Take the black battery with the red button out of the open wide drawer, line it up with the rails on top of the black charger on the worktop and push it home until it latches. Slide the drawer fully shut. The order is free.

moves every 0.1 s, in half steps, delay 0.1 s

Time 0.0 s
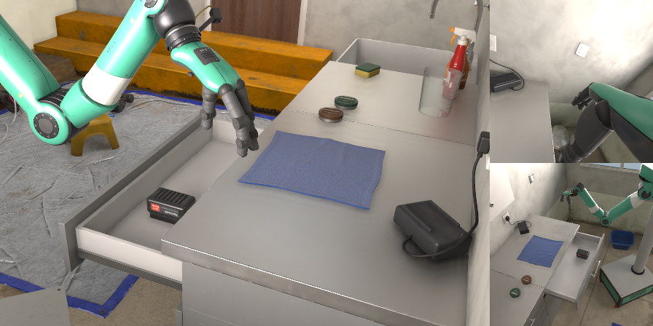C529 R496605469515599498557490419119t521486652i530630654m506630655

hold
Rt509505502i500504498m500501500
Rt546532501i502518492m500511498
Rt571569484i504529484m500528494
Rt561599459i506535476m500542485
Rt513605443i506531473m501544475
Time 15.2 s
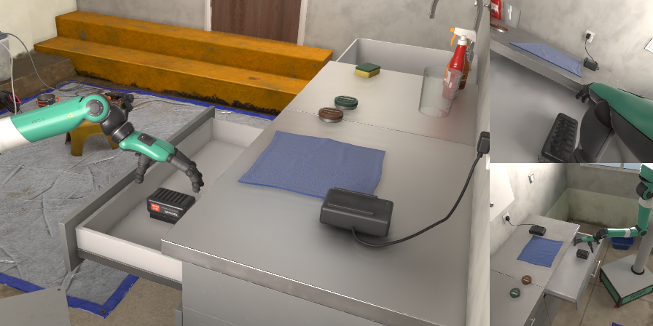C529 R458684546521597508591483463119t521469642i530648642m506648642

R501554506m500496504
R500542502i500496503m500496504
R500532500t500501501m500497502
R500522500t500503501i500499500
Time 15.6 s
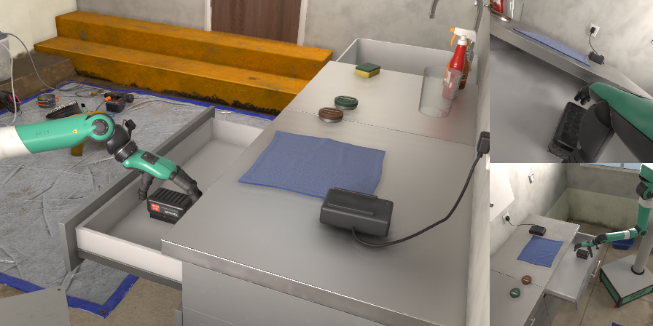C529 R458696547521597508591483463119t521472644i529642646m506643647

Rt501508502i500494503m500496501
Rt500499499i501500500m499500500
Rt501500500i500501500m500499500
Rt500507503i500497501m500497501
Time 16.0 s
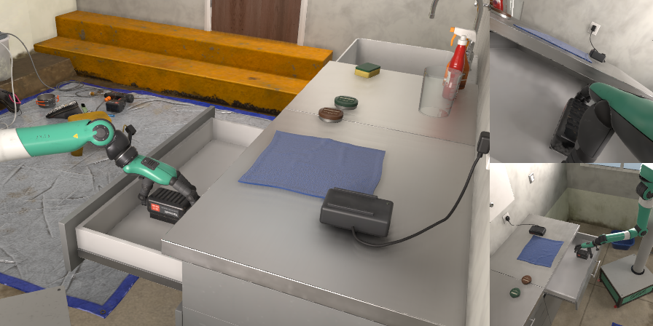C529 R458698547522597508591483463119t521476645i530640647m505641648

Rt500520507i500488504m500492502
Rt500531508i500480506m500488503
Rt501526505i500483505
Rt501521503i499483505m500493502
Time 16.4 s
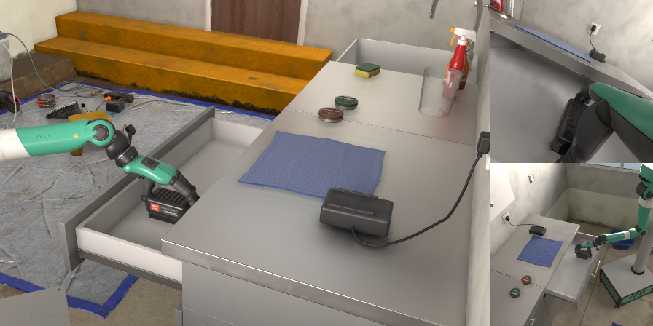C529 R458697547522597508591483463119t521492651i530633649m506632650

Ri499482505
Rt500521503i499481505m500493502
Rt500523503
Rt500524503
hold
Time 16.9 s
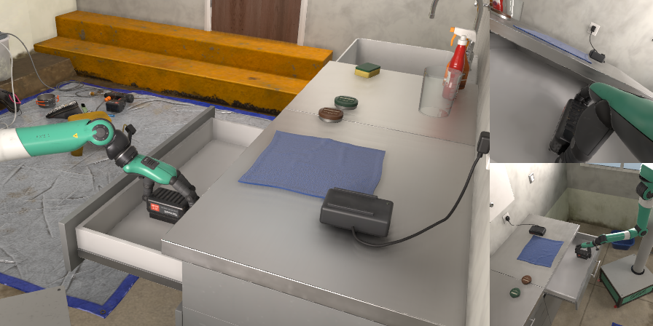C529 R458697547522597508591483463119t521491651i530632650m506630651

hold
Rt500512502i500491503m500497501
Rt500499500i500499500m500499500
Rt500499499i500500499m500501499
Rt500499499i500501499m500501499
Rt500499499i500502499m500502499
Rt500497498i500502498m500502498
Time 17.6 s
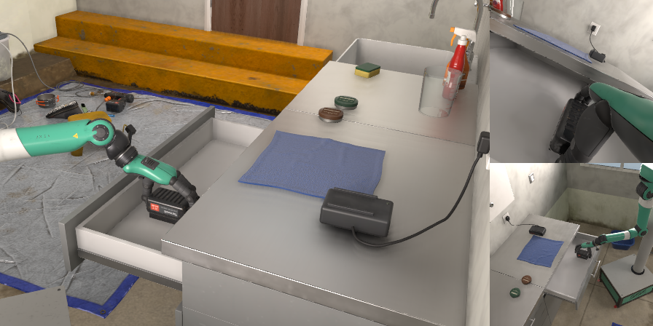C529 R458698547522597508591483463119t521489650i530634649m506632650

Ri500503498m500503498
Rt500498499
Rt498494498i500503499m500504498
Rt498491498i500503500m500505499
